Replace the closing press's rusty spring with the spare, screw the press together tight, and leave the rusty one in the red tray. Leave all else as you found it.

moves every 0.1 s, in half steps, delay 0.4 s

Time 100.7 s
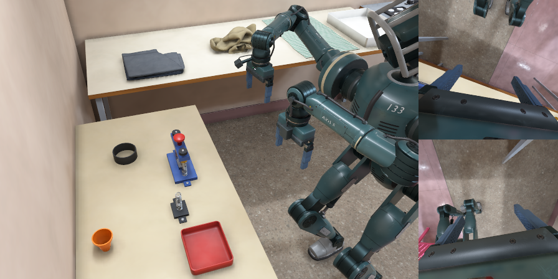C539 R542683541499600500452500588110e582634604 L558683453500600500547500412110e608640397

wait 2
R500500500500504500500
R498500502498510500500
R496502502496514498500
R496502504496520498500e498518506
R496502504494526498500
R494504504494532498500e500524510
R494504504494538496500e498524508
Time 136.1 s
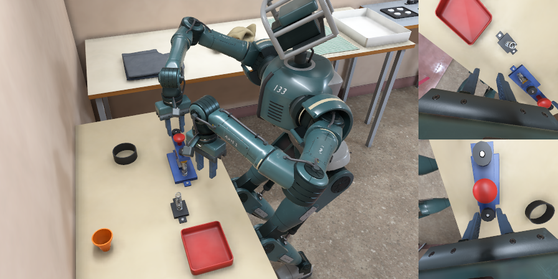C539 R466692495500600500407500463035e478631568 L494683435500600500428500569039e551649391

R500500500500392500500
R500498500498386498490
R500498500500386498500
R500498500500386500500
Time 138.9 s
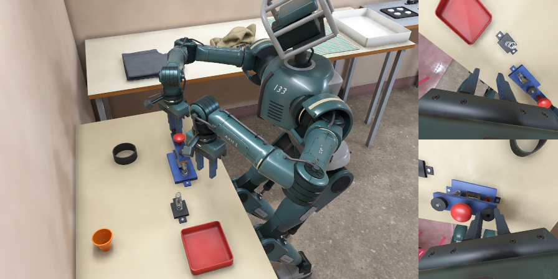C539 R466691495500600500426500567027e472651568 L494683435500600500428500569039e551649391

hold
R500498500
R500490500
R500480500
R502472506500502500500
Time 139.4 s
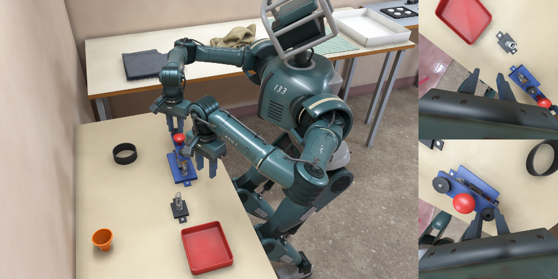C539 R466691495500600500410500543027e472651568 L494683435500600500428500569039e552649391

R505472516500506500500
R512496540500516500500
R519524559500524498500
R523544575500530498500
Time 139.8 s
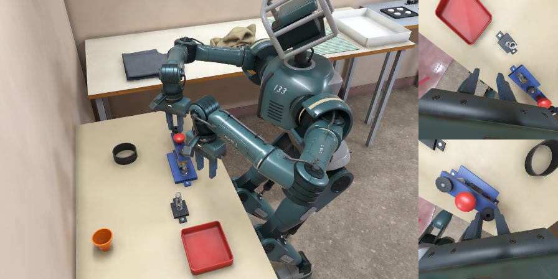C539 R467688495500600500410500543027e473650567 L494683435500600500428500569039e552649391

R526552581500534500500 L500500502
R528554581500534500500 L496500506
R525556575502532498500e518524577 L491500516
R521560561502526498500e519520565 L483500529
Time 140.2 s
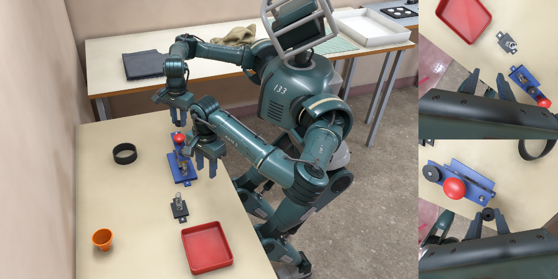C539 R470689504500600500416500555027e473650575 L494683435500600500428500569039e552649391

R516564545500516500500 L474500543
R509564526500508500500 L465502560
R502558508 L459502572
R500546502 L455502576e438482547
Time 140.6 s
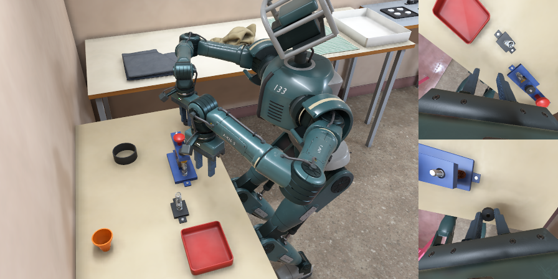C539 R475701521500600500432500574027e475656593 L492683438500600500427500569039e550649392

R500532500 L455502576
R500524500 L461502570
R500520500 L467504562
R500514500 L472500547
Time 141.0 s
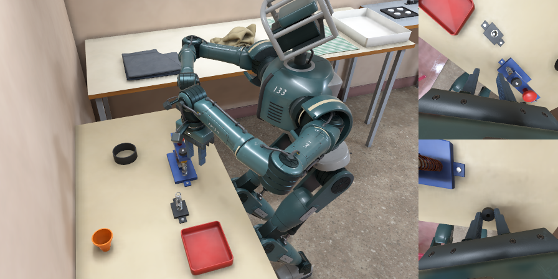C539 R477715526500600500437500577027e478662600 L485683451501600500428500569039e539648399

R500512500 L478500535
L485500523
L493500512
hold
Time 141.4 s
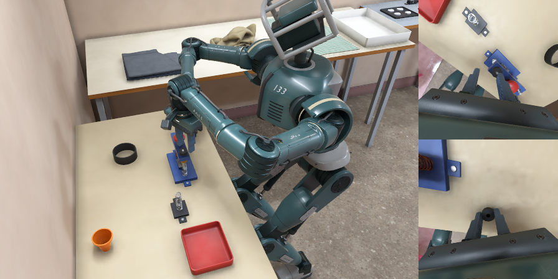C539 R476720526500600500437500577027e478664601 L477684465501600500428501569039e527645410

L498500502
hold
hold
hold
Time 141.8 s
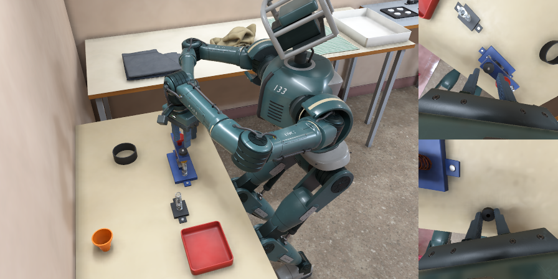C539 R476720526500600500436500577027e478665601 L474684470500600500427500569039e523645415

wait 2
R500504500500500500513 L500510500
L500522500500500500497
L500534500
R500496500 L500540500
R500488500 L500536500e502512494
R500476500 L502526500
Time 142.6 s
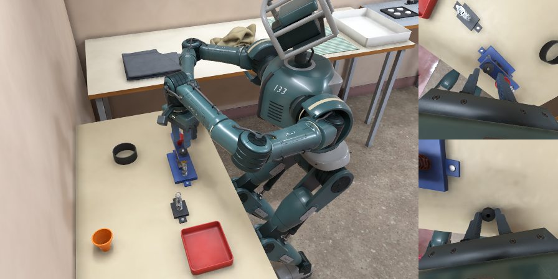C539 R477721526500600500436500577035e478665601 L474685470500600500428500569038e523645415

R498456500 L500514500
R496438500500500500503 L500506500500500500478
R494428502500506500500
R490424506500514500507 L500500500500498500500
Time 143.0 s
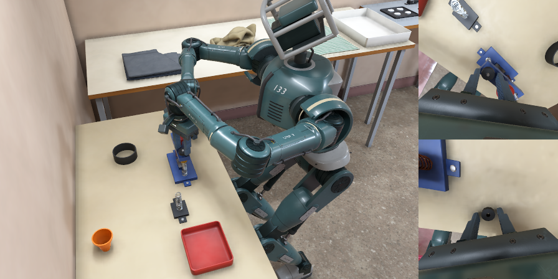C539 R476719526500600500436500577040e478665601 L474693470500600500428500569036e523649414

R481416513500524500500 L500500500500492500500
R475414519502532500504 L500500500500478500500
R475418519502534500500 L500500500500444500500
R477426517500530500503 L500500500500410502500e502490500
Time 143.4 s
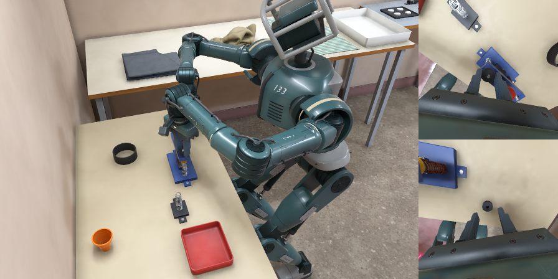C539 R475703526500600500440500580049e478658601 L474694470500600500427500569028e523649413

R481440515500524500500e510460506 L500500500500394502500
R486454511500520500500e512456505 L500498500500390500500
R490470506500514500500e508472502 L500498500500388500500
R494482504500508500500e504486500 L500498500500390500500
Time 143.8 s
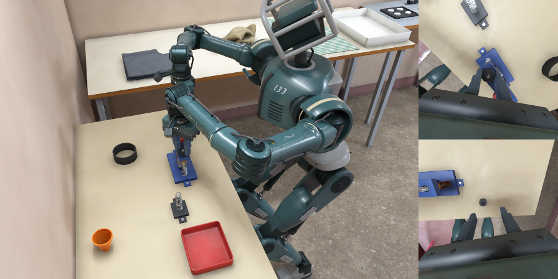C539 R470686530500600500460500592056e479650602 L474694470500600500406500535028e523649413

L500498500498390500500
R500498500 L500498500498392500500e502482504
L500498500500390500500
L500498500500390502500
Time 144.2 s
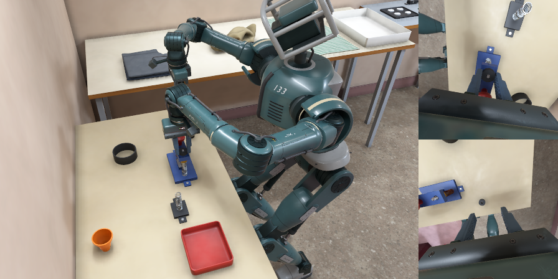C539 R468678532500600500471500596056e481644603 L474694470500600500411500455028e524646413

L500498500498390500500
L500498500498390500500e504480504
L500496500500388500500
L500496500500388500500
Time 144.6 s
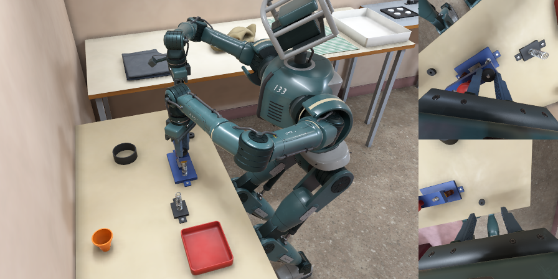C539 R468678532500600500471500596056e481644603 L474694470500600500471500404028e524644413

L500496500500390500500e504482504
L500496500498390500500
L500496500498390500500
L500496500500390500500e504480506
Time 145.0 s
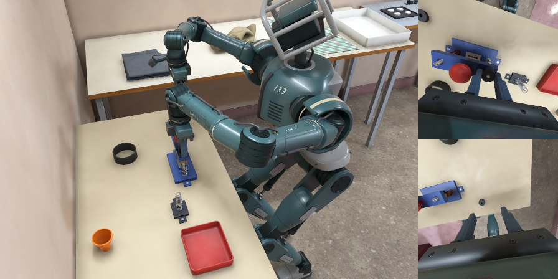C539 R468678532500600500471500596056e481644603 L474694470500600500541500409028e525641414

L500496500500390500500
L500496500500396500500
L500496500500434500500
hold
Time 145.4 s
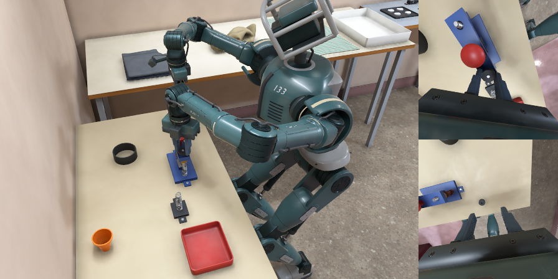C539 R468678532500600500471500596056e481644603 L474694470500600500594500467028e525638415

hold
hold
L500496500500508500510
L500496500500522500507
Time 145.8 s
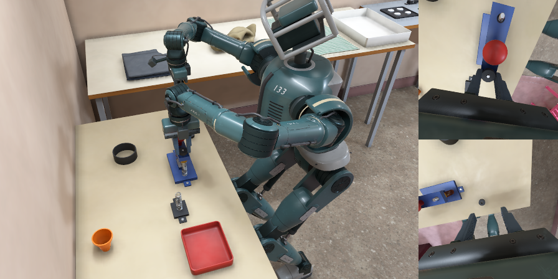C539 R468678532500600500471500596056e481644603 L474694470500600500596500527028e526635415

L502498500500556500500e498502500
L500502500500590500500
L500502500500608500500
L500502500500610500500e496518496
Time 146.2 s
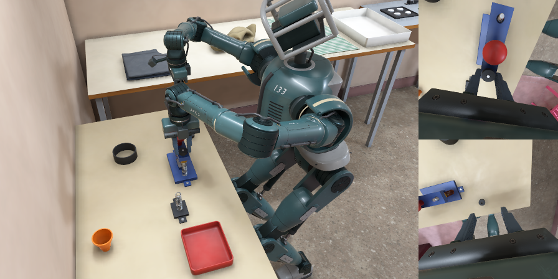C539 R468678532500600500471500596056e481644603 L474693470500600500598500519037e526635415

L500502500500610500500
L500500500500610500500
L500500500500612498500e496514498
L500500500500612500500
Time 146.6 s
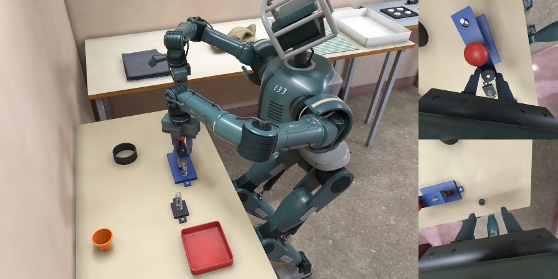C539 R468678532500600500471500596056e481644603 L474693470500600500586500448035e525638415

L500500500500610500500
L500502500500610500500e496514498
L500502500500610500500
L500500500500610500500
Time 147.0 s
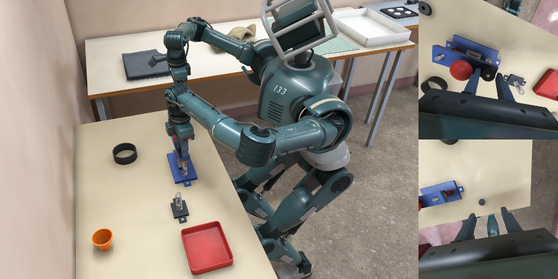C539 R468678532500600500471500596056e481644603 L474693470500600500520500402035e525642414

L500500500500612500500e498508500
L500500500500610500500
L500500500500610500500
L500500500500610500500
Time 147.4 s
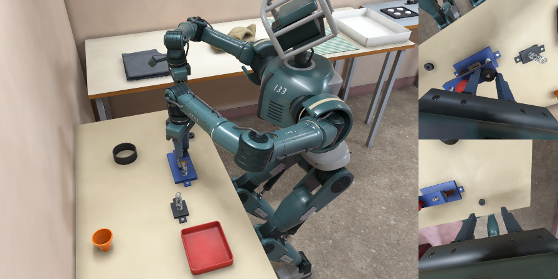C539 R468678532500600500471500596056e481644603 L474693470500600500451500413035e524644414

L500500500500612500500e498508500
L500500500500610500500
L500500500500610500500
L500502500500610500500e498508500
